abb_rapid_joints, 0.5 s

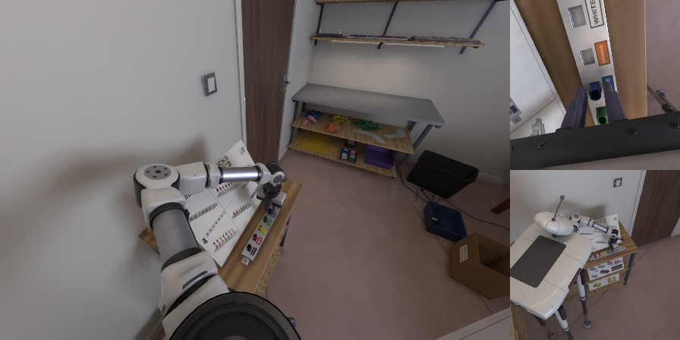R joints -27 95 108 107 91 71 -37, 673 -198 35, 0 0 -100, -68 -74 0, 25. Torso joints 677. Base. Camera 251 -21 676, 72 -19 -66, -25 -97 0
MoveAbsJ [-26.5,94.8,108.4,106.7,90.7,71.0,-36.9], vmax, fine, tool0;
g_MoveTo 24.5;
Set_torso [676.8];
Set_base [0.0,0.0,0.0];

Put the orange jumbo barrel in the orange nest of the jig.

MoveAbsJ [-31.2,101.3,100.8,108.2,82.1,76.5,-32.8], vmax, fine, tool0;
Set_base [-0.1,-0.2,0.0];
